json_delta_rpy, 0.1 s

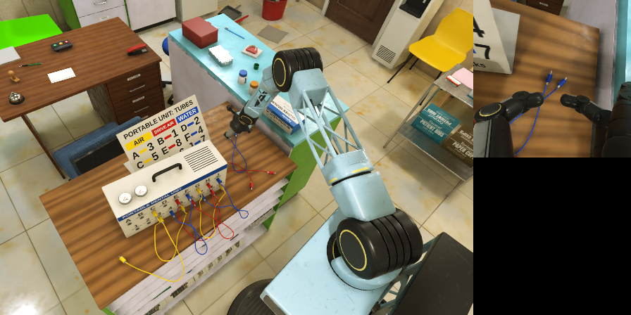R 821 -367 110, 42 -17 -89, 0 -98 18, 28, tips 0 -27 158, 30 123 158, 0 24 160, -30 123 159. Base. Camera 146 449 1303, 36 -47 -80, -70 -71 9

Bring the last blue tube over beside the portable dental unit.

{"arm": {"position": {"x": 0.5, "y": -0.3, "z": -10.2}}}
